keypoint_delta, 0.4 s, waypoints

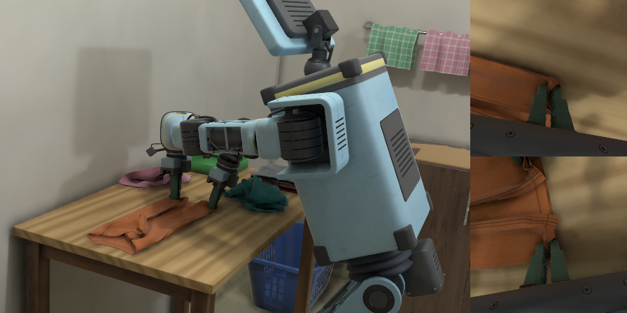R -16 645 1817, -26 97 -2, 42 13 90, 7. L -135 642 1871, 4 99 -13, 43 11 90, 8. Base. Camera 1461, 2 26 97, 100 -8 0

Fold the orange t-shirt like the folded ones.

R499503499503501504498499495 L498501499499499495503500504 B500500500
